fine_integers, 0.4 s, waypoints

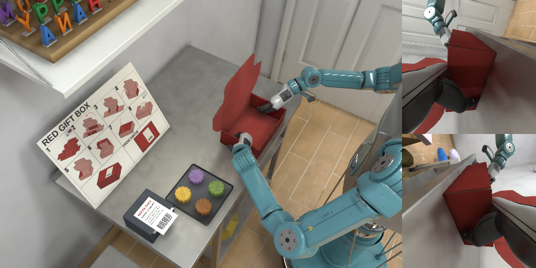R 529 -110 20, 64 9 -76, 6 98 17, 1, tips 12 39 123, 21 55 124, 4 57 125. L 538 113 22, 64 -13 -76, -1 99 -17, 2, tips 13 -39 123, 20 -55 124, 5 -57 124. Base. Camera 204 828 1116, 33 -50 -80, -83 -55 0
52877,-11002,2020,1506,24415,1790,146,1166,3938,12297,2051,5459,12431,448,5709,12528,53778,11340,2213,-820,24447,-2087,190,1294,-3900,12288,2029,-5494,12371,454,-5686,12441,0,0,0

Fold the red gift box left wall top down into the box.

52844,-11020,1962,1481,24313,1829,0,1519,5404,11791,2075,4780,12108,462,5013,12208,53723,11278,2009,-743,24367,-2129,0,1494,-5300,11788,2022,-4952,12138,462,-5275,12228,4,2846,2
